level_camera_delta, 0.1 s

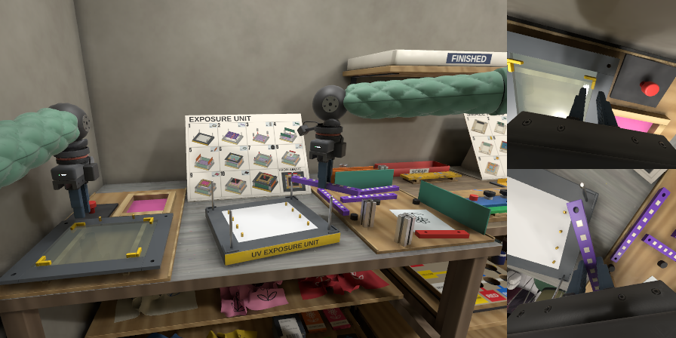R 192 243 705, 0 100 0, 61 0 79, 19. L -412 280 609, -1 100 0, -17 0 99, 20. Base. Camera 353, 0 28 96, 100 0 0

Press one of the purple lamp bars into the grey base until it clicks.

R442505501500463500482 L500500500 B500500500
